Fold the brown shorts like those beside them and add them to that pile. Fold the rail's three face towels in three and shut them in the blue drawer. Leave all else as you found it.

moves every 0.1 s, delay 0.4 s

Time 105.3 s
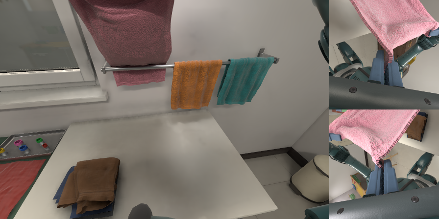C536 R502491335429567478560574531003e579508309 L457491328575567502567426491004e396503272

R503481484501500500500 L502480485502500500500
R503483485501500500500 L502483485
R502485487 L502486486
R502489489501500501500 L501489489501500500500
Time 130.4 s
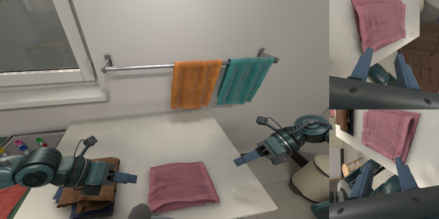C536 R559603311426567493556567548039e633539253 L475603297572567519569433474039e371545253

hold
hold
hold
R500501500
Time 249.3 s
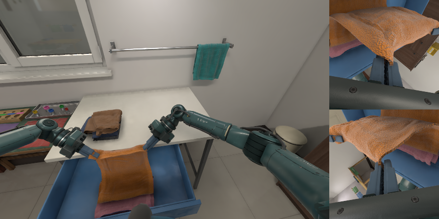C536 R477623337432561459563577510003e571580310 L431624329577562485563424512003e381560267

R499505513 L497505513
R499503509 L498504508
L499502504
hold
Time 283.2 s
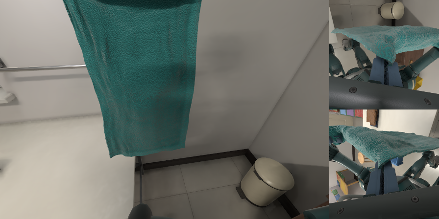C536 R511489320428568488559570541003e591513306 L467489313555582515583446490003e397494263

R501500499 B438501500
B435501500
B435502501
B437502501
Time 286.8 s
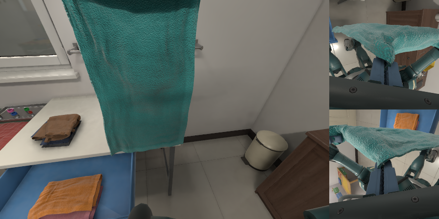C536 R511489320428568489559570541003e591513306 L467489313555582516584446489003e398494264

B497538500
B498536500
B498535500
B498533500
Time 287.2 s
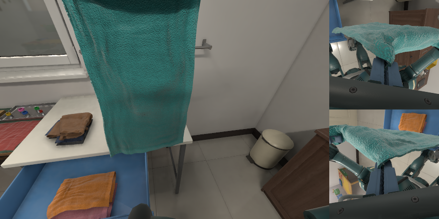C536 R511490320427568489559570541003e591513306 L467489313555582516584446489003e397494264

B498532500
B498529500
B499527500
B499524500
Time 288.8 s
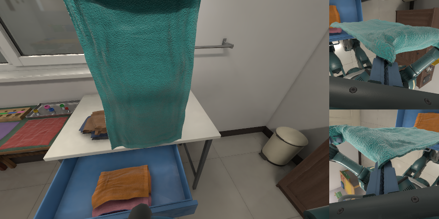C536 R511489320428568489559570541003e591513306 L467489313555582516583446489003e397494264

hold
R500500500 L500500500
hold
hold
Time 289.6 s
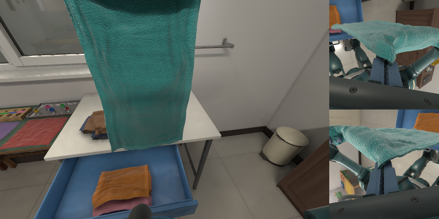C536 R511490320427568489559570541003e591513306 L467490313555582516584446489003e397494264

hold
hold
hold
hold
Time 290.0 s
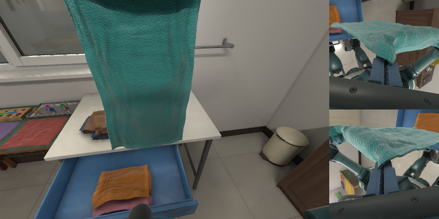C536 R511490320428568489559570541003e591513306 L467490313555582516584446489003e397494264

hold
hold
hold
hold
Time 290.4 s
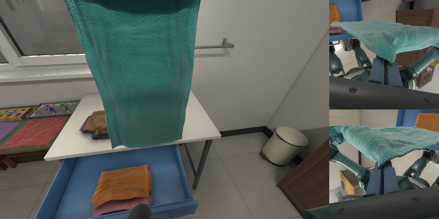C536 R511490320428568489559570541003e591513306 L467490313555582516584446489003e397494264

hold
hold
hold
R496503501499500499500 L496503501499500499500
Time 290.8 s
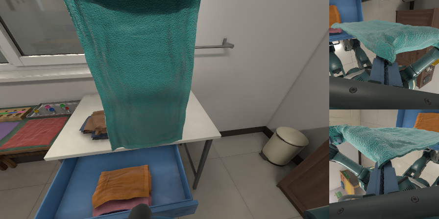C536 R511490320428568489559570541003e591513306 L467490313555582516584446489003e397494264

R492507502498500499500 L491508502498500499500
R486512504497501498500 L485512504497500498500
R484515505496501497500 L482515504496501497500
R483516505496501497500 L481517504496501497500
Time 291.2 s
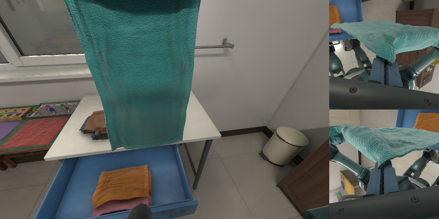C536 R510490320428568488559570541003e590513307 L467490313555582515583446489003e397495264

R482516506496501497500 L481517505496501497500
R483516506496501497500 L482517505496500497500
R484517506495501496500 L483517505495500497500
R485518506495501496500 L483517505495500497500
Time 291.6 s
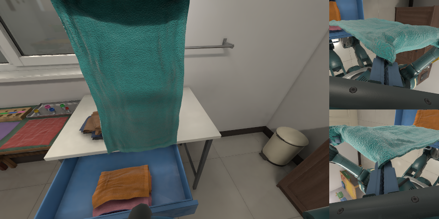C536 R505495322430570486561569538003e588514308 L461495315558580511581442491003e393499264

R486518506496501497500 L484518505496501498500
R486518506496501497500 L484519505496501498500e491511497
R487518506496500497500 L485518505496501497500
R488518506496500497500 L486518506496500497500
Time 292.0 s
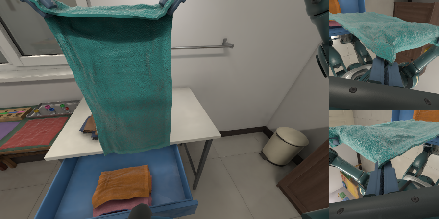C536 R497503324434573482566568532003e582516311 L453503317563578505578438495003e387507263

R488519507496501498500 L487519506496500498500
R489519507496501499500 L487519506496500498500
R489519507497500500500 L487520506497500498500
R489520507497500500500 L487520507498500499500
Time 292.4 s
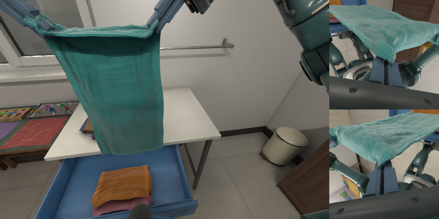C536 R491511327437574477569567528003e578519314 L447511319566575500575434497003e383512263

R489520507497500500500 L488520507497500499500
R490520507497500501500 L488520506497500499500
R490520507497500501500 L488521506497500499500
R490521507497500500500 L488521507498500499500e497507499
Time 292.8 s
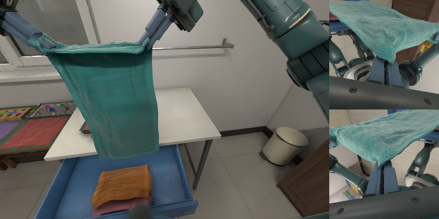C536 R486518329437573474569568524003e576522315 L442519321568573497573432500003e381516263

R491521508497500500500 L489521507497500498500
R491522508497500501500 L490521507497500498500
R491521508498500501500 L490522507497500499500
R492522508497500501500 L490522507498500499500
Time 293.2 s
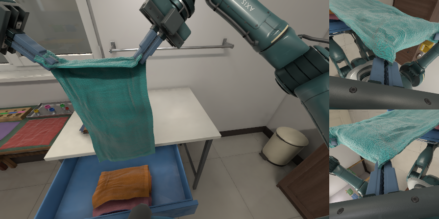C536 R481528332436571471569570521003e573528318 L437528325570572493572430502003e379522263

R492522508497500501500 L490522507498500499500
R493523508497500500500 L491522507497500499500
R494523508497500500500 L492522507497500499500
R495521508 L493521507498500499500
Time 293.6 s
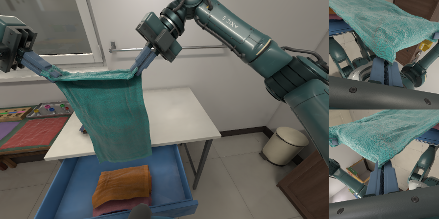C536 R477537335436569467568571518003e571533319 L433538328571569491570429505003e378526263

R495518507498501501500 L494519506498500499500
R497514505 L496514504e501502503
R499510503499500500500 L497509503499499499500
R500505502
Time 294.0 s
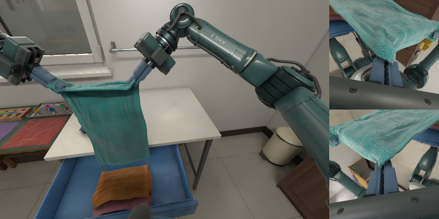C536 R474546337435568464567572516003e569537320 L430546330573568488569428507003e378529265

L499501500
hold
hold
hold
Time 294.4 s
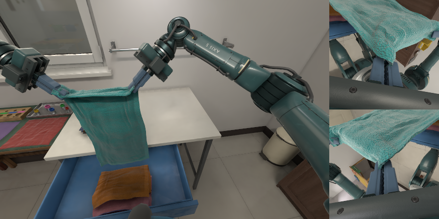C536 R473551339435567463567573514003e567541320 L428551332574566487567427509003e379531265

hold
hold
hold
hold
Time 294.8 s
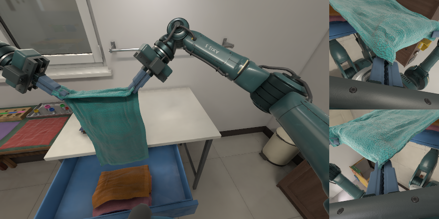C536 R473552339435567463567573514003e567541320 L428551332574566487567427509003e379532265

hold
hold
hold
hold
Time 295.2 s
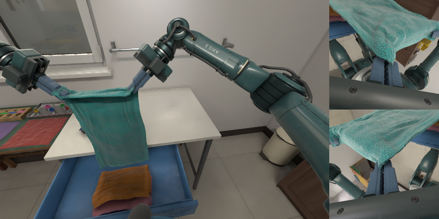C536 R473552339435567463567573514003e567541320 L428551332574566487567427509003e379532265

hold
hold
hold
hold
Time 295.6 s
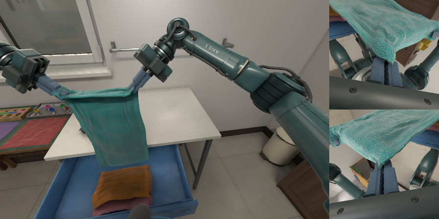C536 R473552339435567463567573514003e567541320 L428551332574566487567427509003e379532265

hold
R500504499 L498504499
R500510497 L497510497500501501500
R500516495 L497516494
R500519494 L498519492
R501520492499501500500 L499520491
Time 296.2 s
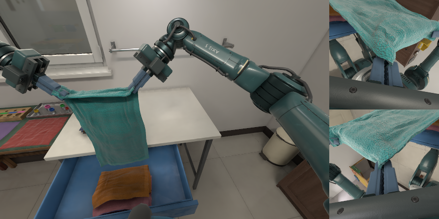C536 R473552339435567463567573514003e567541320 L428551332574566487567427509003e379532265

R503520490 L499520489
R504518487500500500500 L501517487
R504515484 L502514483
R505512481 L502512480
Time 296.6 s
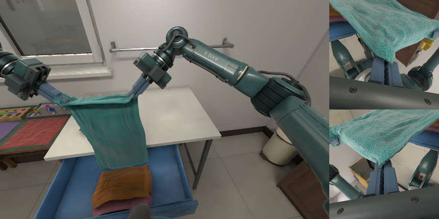C536 R472558337435567463567573514003e569545320 L427557330573567486568427508003e377534263

R505510480 L503511479499500500500e492501483
R505511479498500499500 L503510479498500500500
R505510480 L503509479498500500500
R505510479498500499500 L502510478498500500500
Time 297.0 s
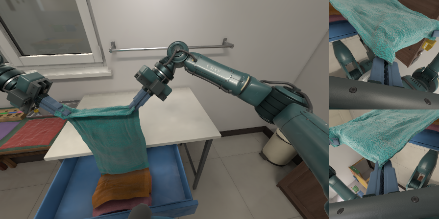C536 R473565332435566463567573514003e573549319 L428565324573567486568427508003e374538258

R505511479 L502510478498500500500
R504511480499500500500 L503511479
R504512480 L503511480
R505512480 L502512480
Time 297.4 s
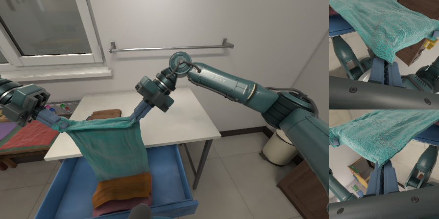C536 R474570323435566462567573512003e578552317 L429570316573566485568427510003e370539250

R505512480 L502512480
R504513481 L502512480
R504513481 L503513480
R504513481500500499500 L503513480
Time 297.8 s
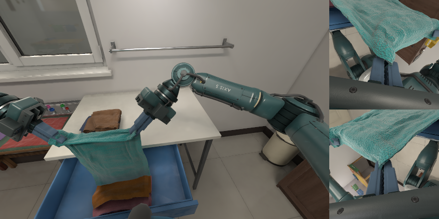C536 R476575314435565461567573511003e582555315 L431575307574566484568427511003e368541243

R504513482 L502513481
R504514482 L502513481
R504515481 L502514481
R504514482 L503514481
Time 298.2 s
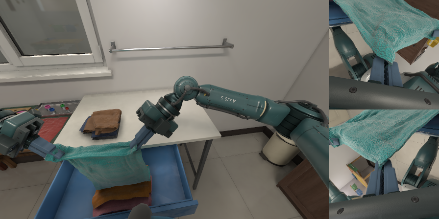C536 R477580306435565461567574511003e586558314 L432580299574566484568427511003e367543236

R504514483 L502514482
R504513484 L502513484
R504512486e505501497 L502512486
R503509489 L501509489
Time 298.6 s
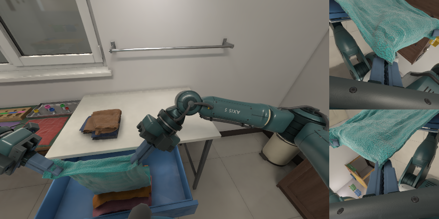C536 R478586298435565461567573511003e588561312 L433586291574566484567427511003e366544229

R502506493 L501506492
L500503496
hold
R501500500
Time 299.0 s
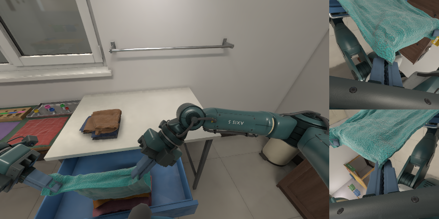C536 R480592291435565461567573511003e591562310 L435592283574566484567427511003e366544222

hold
hold
hold
hold
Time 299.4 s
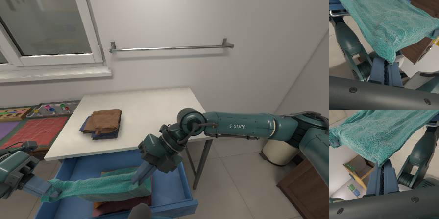C536 R480593289435565461567574511003e591563310 L435593282574566484568427511003e366544221

hold
hold
hold
hold
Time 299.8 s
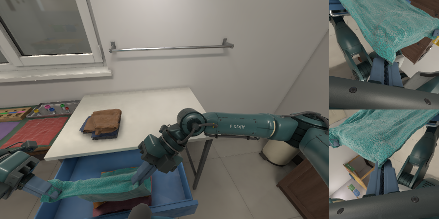C536 R480593289435565461567573511003e591563310 L435593282574566484568427511003e366544221

hold
hold
hold
hold
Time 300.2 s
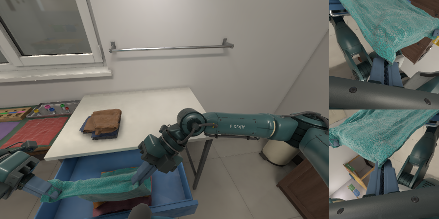C536 R480593289435565461567573511003e591563310 L435593282574566484568427511003e366544221

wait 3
R501499506 L499498506
R500499512 L498498512
R498499519 L497498519
R498499522500501499500 L497499522500499500500
R498500523 L496500523
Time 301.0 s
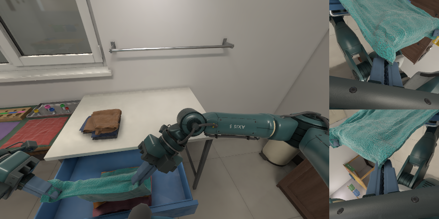C536 R480593289435565461567573511003e591563310 L435593282574566484568427511003e366544221

R498501523 L496502523e501499521
R498505523 L496505522e502498520
R498508522 L496508522
R498511521 L496511521
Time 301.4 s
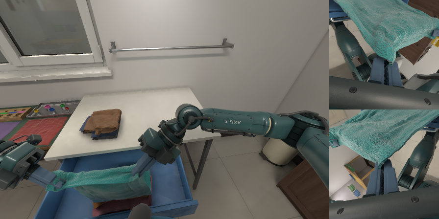C536 R479593296435565461567573511003e590563311 L434593288574566484567427511003e366545227

R498513521 L496514520
R498516521 L496516520
R499517520 L496516520
R499517520 L496516520
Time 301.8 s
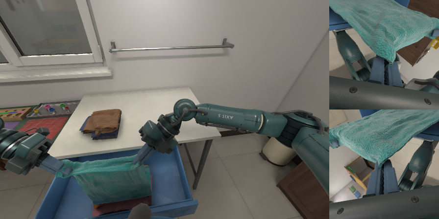C536 R477595305435566461568573511003e587564312 L432595298574566484567427512003e367545236

R499516520 L497516520
R499515520 L497516519
R499515520 L496515519
R499516519500500500500 L496516518500500500500
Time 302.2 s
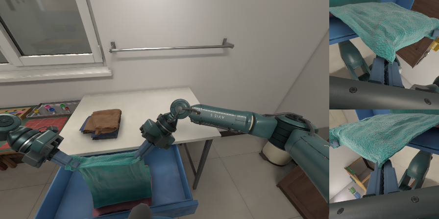C536 R476602313435566461568573511003e584567312 L431601306574566484567427512003e368547244

R498517519 L496516519
R499517519 L496517518
R499517519 L496517518e510504519
R499517518 L497517517e511507519
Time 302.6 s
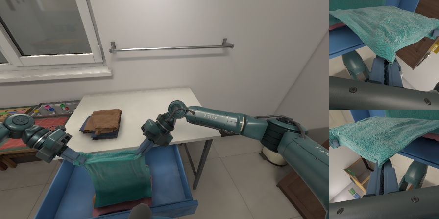C536 R475608321435566461568573511003e580570312 L430608313574566484567427512003e371550252

R499516518 L496516518e511508516
R499516519 L496517518
R499516519 L496516519
R500515520 L496515519
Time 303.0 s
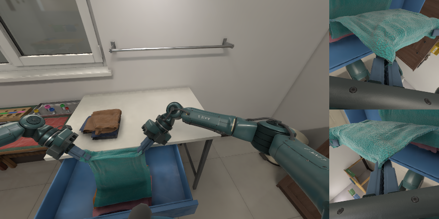C536 R473616329435566461567573511003e573573313 L428616322574565484567427511003e376554261

R500514520 L496513519
R499512519 L496512518
R499509517500500500500 L496509517
R500506514 L497506514
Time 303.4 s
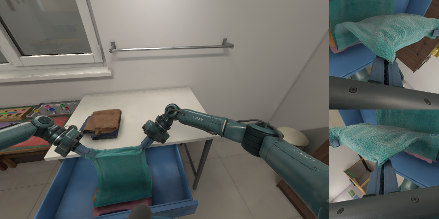C536 R472623336435566461568573511003e566575313 L427623329574565484567427511003e382559269

R501503511 L498504509
R501501506 L498502505
R502500503
hold
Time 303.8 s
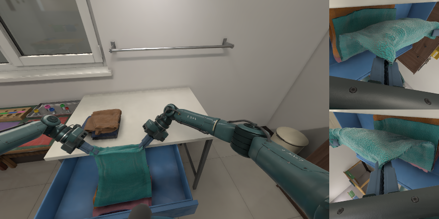C536 R471628343436566461568573511003e560576313 L426627335574565484567427511003e387562274

hold
hold
hold
R502504501 L499504500
